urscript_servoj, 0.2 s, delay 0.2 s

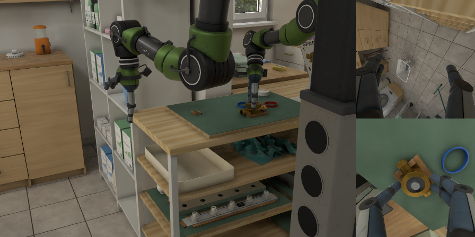R joints -4 33 44 21 -110 33, 584 -145 923, 2 0 -100, 89 -46 1, 60, tips 0 -39 145, 12 38 147, -12 39 146. L joints 21 2 103 -1 -111 -2, 515 385 1010, 53 19 -83, -78 -26 -56, 126, tips 0 75 145, 12 -74 147, -12 -74 147. Torso joints 814. Base. Camera -649 565 1360, 90 -29 -34, -32 -95 -3
servoj([-0.0765, 0.5799, 0.7619, 0.3676, -1.9206, 0.5726]) # right
rq_move(133) # right
set_thumb([0.000, -0.039, 0.145]) # right
set_index([0.012, 0.038, 0.147]) # right
set_middle([-0.012, 0.039, 0.146]) # right
servoj([0.3600, 0.0429, 1.7907, -0.0202, -1.9286, -0.0378]) # left
rq_move(0) # left
set_thumb([0.000, 0.075, 0.145]) # left
set_index([0.012, -0.074, 0.147]) # left
set_middle([-0.012, -0.074, 0.147]) # left
set_torso([0.814])
set_base([0.000, 0.000, 0.0000])

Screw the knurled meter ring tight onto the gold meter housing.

servoj([-0.1968, 0.6249, 0.6838, -0.2452, -1.9630, -0.3726]) # right
rq_move(132) # right
servoj([0.3604, 0.0421, 1.7923, -0.0199, -1.9290, -0.0382]) # left
set_base([0.000, 0.000, 0.0003])
